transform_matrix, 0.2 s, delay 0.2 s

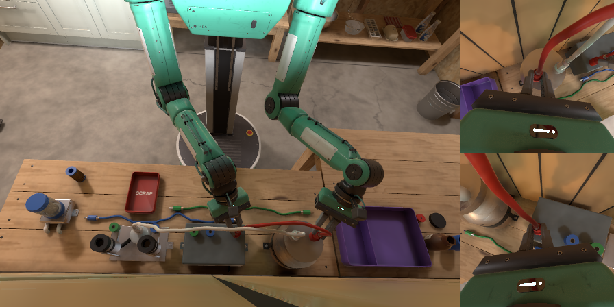R 675 46 139, 56 28 -78, 46 -89 1, 16. L 690 278 197, 56 -30 -77, -48 -88 -1, 16. Base. Camera 800 -24 880, -45 6 -89, -1 100 7
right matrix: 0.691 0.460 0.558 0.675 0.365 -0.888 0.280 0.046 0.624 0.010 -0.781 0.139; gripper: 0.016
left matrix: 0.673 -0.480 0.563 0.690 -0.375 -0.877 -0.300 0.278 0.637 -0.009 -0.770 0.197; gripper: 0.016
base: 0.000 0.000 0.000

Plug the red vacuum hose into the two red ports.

right gripper: 0.032
left matrix: 0.673 -0.480 0.562 0.689 -0.374 -0.877 -0.301 0.278 0.638 -0.008 -0.770 0.198; gripper: 0.032
